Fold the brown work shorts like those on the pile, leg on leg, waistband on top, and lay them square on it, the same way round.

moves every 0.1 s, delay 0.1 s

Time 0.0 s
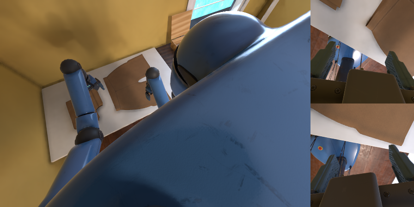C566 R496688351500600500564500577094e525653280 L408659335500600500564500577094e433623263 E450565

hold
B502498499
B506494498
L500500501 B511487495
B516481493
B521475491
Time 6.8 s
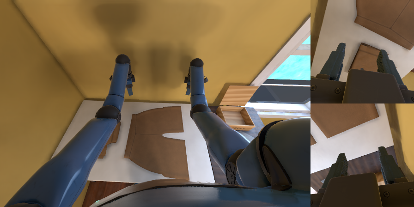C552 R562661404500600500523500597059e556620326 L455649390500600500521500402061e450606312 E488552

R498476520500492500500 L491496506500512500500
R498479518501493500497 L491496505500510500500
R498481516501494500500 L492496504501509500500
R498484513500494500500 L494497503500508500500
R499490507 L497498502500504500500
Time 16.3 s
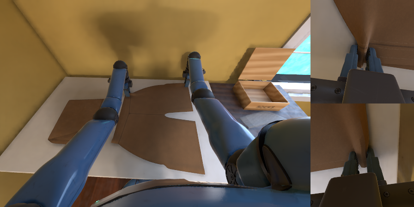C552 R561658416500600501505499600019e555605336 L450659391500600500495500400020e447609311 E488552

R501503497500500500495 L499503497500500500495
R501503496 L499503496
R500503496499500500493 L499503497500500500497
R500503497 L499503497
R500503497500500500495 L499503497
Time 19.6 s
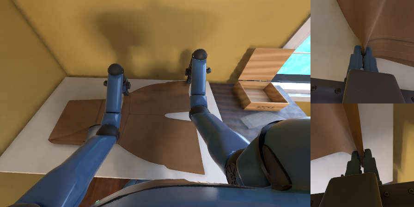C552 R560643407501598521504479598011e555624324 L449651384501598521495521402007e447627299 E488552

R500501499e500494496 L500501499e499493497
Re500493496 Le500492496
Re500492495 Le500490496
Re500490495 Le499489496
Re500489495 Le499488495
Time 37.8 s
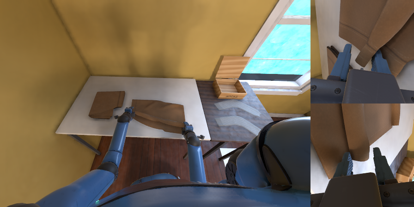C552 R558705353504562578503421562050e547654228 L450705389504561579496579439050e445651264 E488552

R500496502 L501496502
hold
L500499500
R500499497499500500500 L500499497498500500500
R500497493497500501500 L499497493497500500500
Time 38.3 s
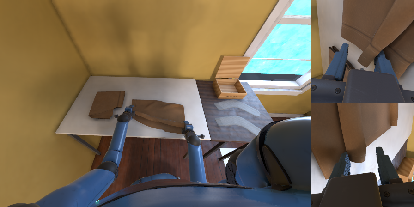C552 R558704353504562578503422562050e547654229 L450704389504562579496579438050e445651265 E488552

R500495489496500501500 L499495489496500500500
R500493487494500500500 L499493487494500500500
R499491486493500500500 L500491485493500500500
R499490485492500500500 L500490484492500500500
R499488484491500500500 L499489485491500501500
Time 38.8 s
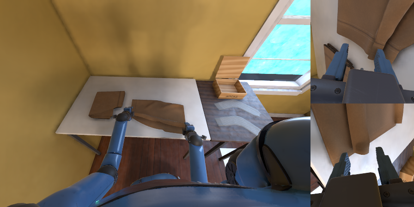C552 R558701347503570571503428570050e547653226 L450700382504570572496572430050e445652261 E488552

R499486485491500501500 L499487486491500501500
R500486487491500501500 L500485487490500500500
R500485488490500500500 L500484488490500500500
R499484490491500500500 L499483490491500501500
R499484492492500501500 L499484492492500501500
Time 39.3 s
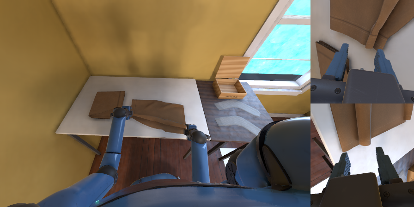C552 R558693339503581558504442581050e547653225 L449692375503581558496558419050e445652261 E488552

R500485494492500501500 L500485494492500500500
R500486496493500500500 L500487496493500500500
R500489498495500500500 L500488498495500500500
R500492498496500500500 L500492498496500500500
R500495499 L500496498
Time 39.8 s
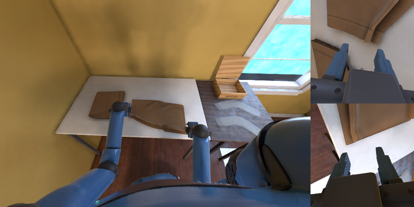C552 R557686336502588548504452588050e547654230 L449685372503588548496548412050e445650265 E488552

hold
L500499500
hold
hold
R500503508500500500494 L500502508500500500494
R500505517501500500486 L500505515501500500485
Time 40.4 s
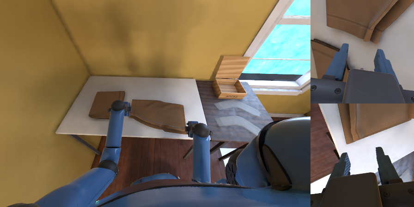C552 R557685336503588547504453588050e548655232 L449685372503588547496547412050e445650266 E488552

R499507522 L501508520
R499509524501500500475 L501510522502500500484
R499511526502500500500 L501512523
R499513525502500500480 L501513522502500500490
R499515523502500500500 L501514520502500500500
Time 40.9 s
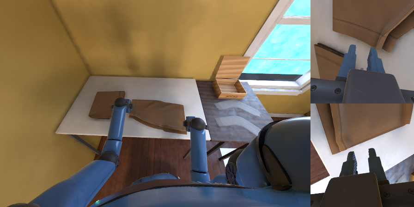C552 R557691350502587549504451587014e549657244 L449691385503587550496550413015e446645276 E488552

R499516521502500500494 L501516518502500500494
R499516519502500500500 L501517516502500500500
R499516516502500500493 L501517514502500500494
R499515512502500500500 L501515511502500500500
R499513509502500500500 L501513507
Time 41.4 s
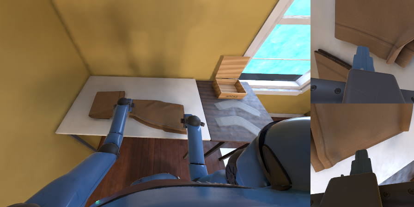C552 R556700360502586552504448585000e550657249 L450699393503585552496552415000e446641283 E488552

R499511503 L500512501501500500500
R500511497 L500511497
R500513494 L500513495
R500514494 L500515494
R500514495 L500515494
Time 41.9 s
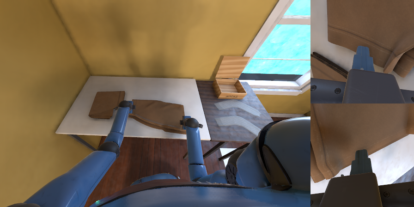C552 R556707360502585553504447585000e550657250 L450707393503585553496553415000e446640284 E488552

R500512495 L499511496
R500507494 L499506495
R500502493 L500501493
R500499492 L500500492
R500499490 L500500491
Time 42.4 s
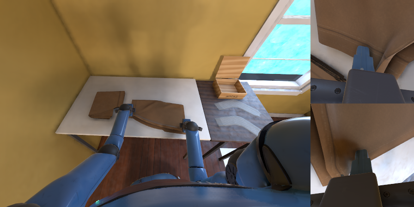C552 R556711356502585553504447585000e549657246 L450711390503585553496553415000e446642281 E488552

R501499490 L499499491
R501500490 L499500491
R500500490 L499500491
R500500489 L500501490
R500499489 L500500490
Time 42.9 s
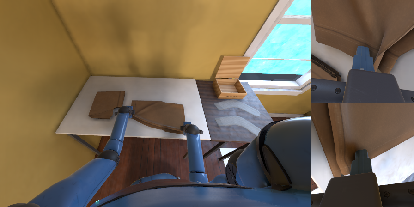C552 R556711351502585553504447585000e549657241 L450711385503585553496553415000e446645276 E488552

R501500488 L500500490
R501500488 L499500490
R500500489 L499500490
R500500489 L499500490
R501499489 L500500490
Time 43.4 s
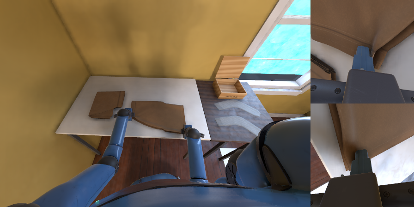C552 R556711345502585553504447585000e548656235 L449711380503585553496553415000e446648270 E488552

R501500489 L500500490
R500500490 L500500491
R500500490 L499500491
R500500490 L499500492
R500500492 L499500492
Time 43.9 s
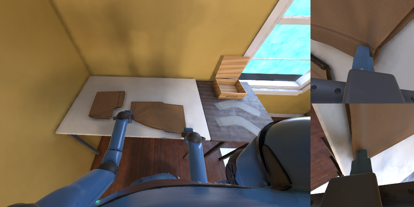C552 R557711339502585553504447585000e548654230 L449711375503585553496553415000e445651265 E488552

R500499493500500500514 L500499493500500500514
R500494495499500500508 L500494496499500500508
R500488497497500500515 L500489498497500500515
R500484499495500500500 L500483499495500500500
R500481500495500500524 L500481499494500501523
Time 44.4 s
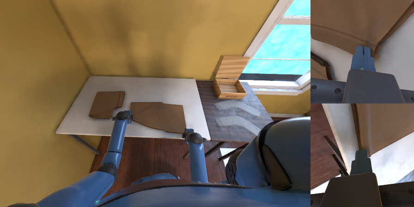C552 R557707336503586550504450586000e547653227 L449707372503586550496551414006e445652263 E488552

R500479499494500500500 L500479499494500501500
R500479498494500501524 L500479499495500500524
R500482499495500501500 L500482499495500500500
R500487499496500500500 L500486499496500500500
R500493500 L500492500
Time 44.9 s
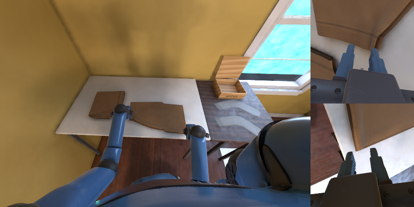C552 R557697336502591542505458591030e548655232 L449697372502591542495542409030e445650267 E488552

hold
hold
R500499499
hold
hold
B503498501
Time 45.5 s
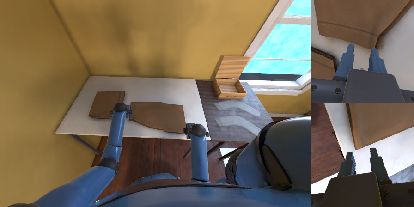C552 R557696336502591541505459591030e548655233 L449696372502591541495541409030e445649268 E488552

B509493503
B516488505
B522484506
B527481507
B531478509
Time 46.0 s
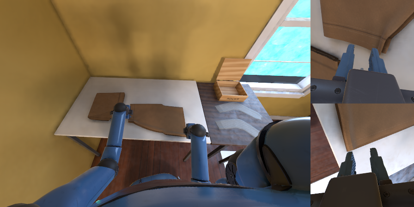C552 R557695336502591541505459591030e548655234 L449695372502591541496541409030e446649269 E488552

B534475510
R500500500 B536474510
B537474510
B536474511
L500500500 B535474511
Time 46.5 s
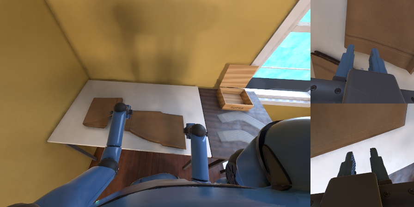C552 R557696336502591541505459591030e548655234 L449696372502591541495541409030e445649268 E488552

B532476509
B529479508
B524483507
B519487506
B512491504
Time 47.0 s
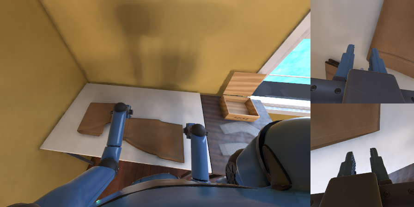C552 R557696336502591540505460591030e548655233 L449696371502591541495541409030e445649267 E488552

B506496501
hold
hold
hold
hold
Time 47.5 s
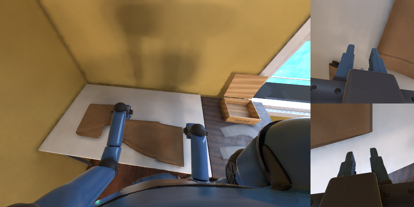C552 R557696336502591541505459591030e548655234 L449696372502591541495541409030e446649268 E488552

hold
R494498499500503501504 L495498498499500500504
R486496497500505501503 L489495494499500499500
R481494496499506502500 L484493491
R479494495499508502505 L482493490499499498500
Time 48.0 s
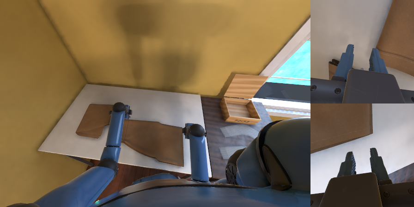C552 R554695335503591540509459591030e549655232 L446695370503592540496540409034e444650267 E488552

R476494496499509502500 L481493490498499498500
R474494496499510503504 L480492489498500498505
R472493497499511504500 L478492488498500498500
R470494496499511504506 L476492487498499498504
R468494496499511504500 L476492486498499498500
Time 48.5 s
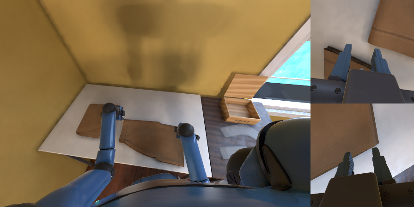C552 R540692333505592538527462588037e554655234 L436691364506592538498538407039e441651264 E488552

R467494496499512504503 L475492485498499498503
R465495497499513504500 L475492484498499498500
R464496497498514504503 L475493484497499498504
R463497498498515504500 L476494483497500498500
R462497499499515504503 L476494483497500497504
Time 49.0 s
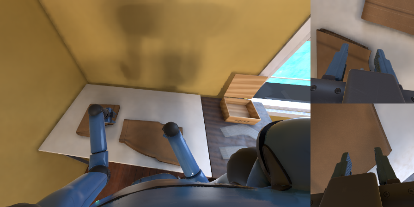C552 R522689331508593535550466580045e555657244 L422686356509594534501534406050e436652261 E488552

R461498499499514505500 L477495483497499497500
R461499499498514505503 L477495483498499498503
R461500500498515505500 L479497482498499498500
R461501502499515505500 L479497483497499498504
R461503503499515505500 L481498484497499498500
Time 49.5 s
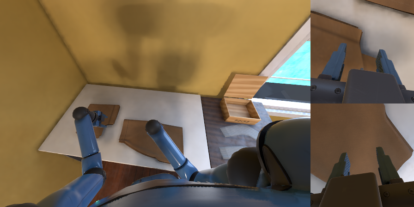C552 R500688331510595530573473563051e546657257 L409684346513594530504530405057e432652259 E488552

R461503503498515504505 L482498485498500498503
R462504503498515504500 L483500484498500498500
R462505504499515505503 L484500485498499498500
R463506505499514505500 L486500486498499498500
R464506505499513505500 L488500487498500498505
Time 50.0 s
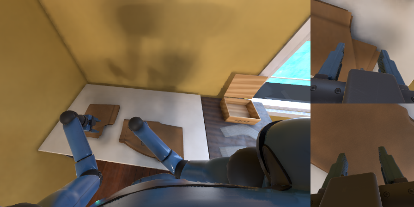C552 R479690333510596525590480539059e532654268 L400683338517595527506526404064e429652257 E488552

R466506506499513504500 L489501488498500498500
R467507506499513504505 L491501489498499498500
R469508506499512504500 L492501491
R471508506499511504500 L494501493
R473507506499511504500 L497500495499500500500
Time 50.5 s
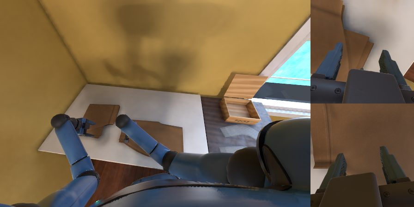C552 R460695336509597521598487516064e518649277 L394684331520595524508523403069e427652255 E488552

R475507506499510503503 L500500498499500500504
R477507507499509503500 L500500500
R479507506500508503500
R482506505500507503500
R485505504500506502500 L500499500500500500504
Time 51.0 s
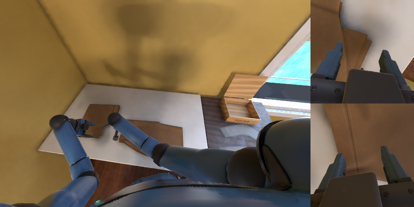C552 R447699339508598518600493497067e507641283 L393684330520595523508522403069e426652255 E488552

R491502502 L501499500500500500504
R497500500500501501504 L501500500500500500504
L500500500500500500497
hold
hold
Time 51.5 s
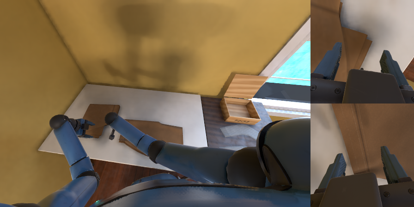C552 R442700340507598517599495491067e504638285 L393684330520595523508522403073e426652255 E488552

R501500500500499500497 L500500499500500500507
hold
hold
R500499500500500500507 L501499500
hold
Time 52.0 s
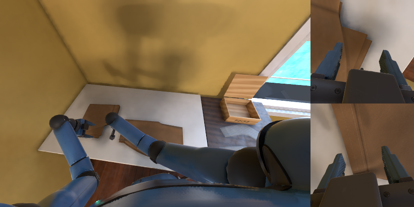C552 R443701340506598517600495492068e504639285 L393684330520595523508522403071e426652255 E488552

hold
R500500500
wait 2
R499501500
R499503500
R498505501
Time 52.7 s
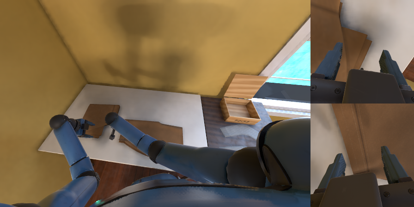C552 R442701341506598517600495492068e504638285 L393684330520595523508522403071e426652255 E488552

R497507502
R497509502
R497511502
R496511502
R495511502
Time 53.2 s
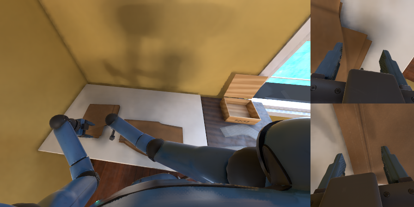C552 R441706342507598517600495492068e502636286 L393684330520595523508522403071e426652255 E488552

R495511502
R496510502
R497510502
R497508502
R498505501
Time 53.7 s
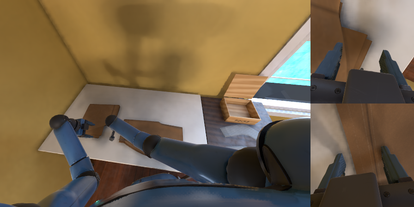C552 R438712343507598517600495492068e498632289 L393684330520595523508522403071e426652255 E488552

R499503500
R500502500
hold
R500502500
hold
R500502500500500500495
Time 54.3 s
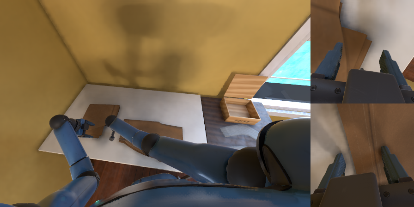C552 R438713343507598517600494492068e496630290 L393684330520595523508522403071e426652255 E488552

R501502500
R502503500500500500494
R503503500
R504503499500501499494
R504502499500501499494
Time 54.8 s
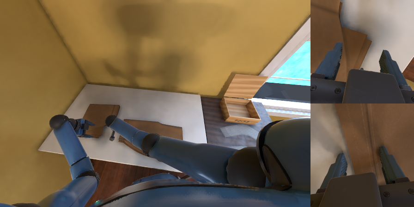C552 R438713343507598517599494492060e496630290 L393684330520595523508522403071e426652255 E488552

R504503499500500500494
R504503499500500500494
R504502499
R504503500500500499494
R504503500
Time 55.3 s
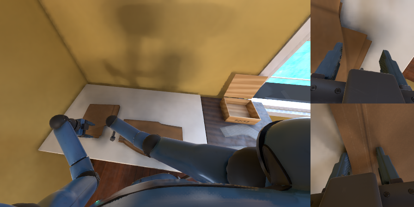C552 R440713343509598517599493492046e497631290 L393684330520595523508522403071e426652255 E488552

R504503499499500499494
R504503499
R504503500500500499494
R504502499500500498500
R504503499500500498494
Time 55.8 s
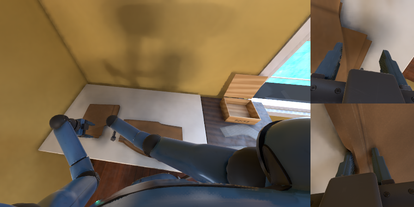C552 R441713343511598516599490492034e498632290 L393684330520595523508522403071e426652255 E488552

R504503500500500498500
R504503500500500498494
R504503499499500497500
R504503499499500497494
R505503499500500497500
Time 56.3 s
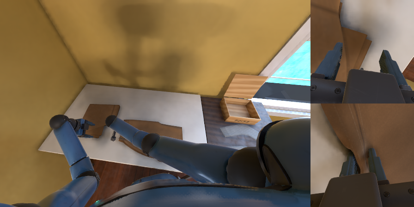C552 R443713343515598516599486492021e496630291 L393684330520595523508522403071e426652255 E488552

R505503499500500497494
R505503499
R505503499499500499494
R505503499
R504503499500500499495
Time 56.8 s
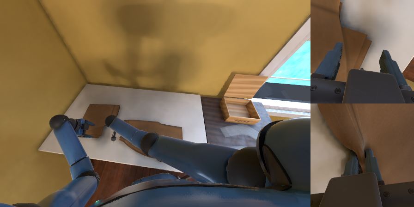C552 R444712343518597516598483492015e496629291 L393684330520595523508522403071e426652255 E488552

hold
R503503500500500500495
hold
R502504500500500500504
R502504499
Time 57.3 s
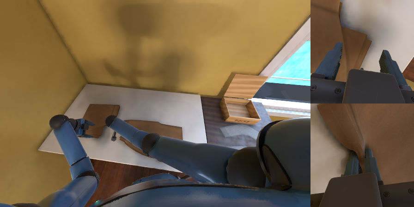C552 R444712343518597516598483492013e496630291 L393684330520595523508522403071e426652256 E488552

hold
hold
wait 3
R504497500
R505490499
R505487499500500501504
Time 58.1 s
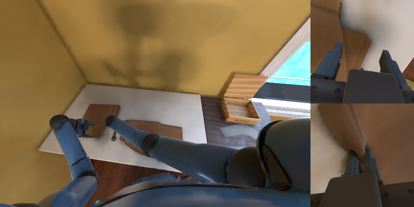C552 R445711343518597516598483492012e497631290 L393684330520595523508522403071e426652255 E488552

R504485500
R505484500500500502500
R505483499500500503500
R505482499500501504500
R506481500500500505500 L500500500
